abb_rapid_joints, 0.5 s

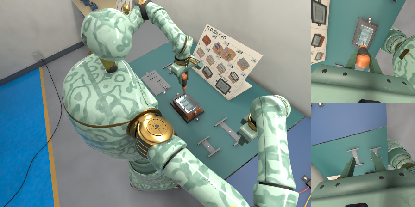R joints 73 80 -62 124 130 -119 -6, 369 -367 231, 0 0 -100, -100 0 0, 48. L joints 114 17 -101 115 131 -94 40, 360 18 250, 1 0 -100, -99 -11 -1, 33. Torso joints 345. Base. Camera 36 -443 855, 17 57 -81, 84 -51 -18
T_ROB_R: MoveAbsJ [73.5,79.6,-61.8,124.4,130.1,-119.0,-5.8], vmax, fine, tool0;
T_ROB_R: g_MoveTo 48.3;
T_ROB_L: MoveAbsJ [113.8,16.5,-100.6,114.8,130.6,-93.8,39.9], vmax, fine, tool0;
T_ROB_L: g_MoveTo 32.6;
Set_torso [345.3];
Set_base [0.0,0.0,0.0];

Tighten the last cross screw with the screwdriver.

T_ROB_R: MoveAbsJ [73.4,79.7,-61.8,124.4,130.0,-118.9,-5.9], vmax, fine, tool0;
T_ROB_L: MoveAbsJ [122.4,6.0,-109.1,107.2,134.3,-81.0,83.1], vmax, fine, tool0;
T_ROB_L: g_MoveTo 22.7;
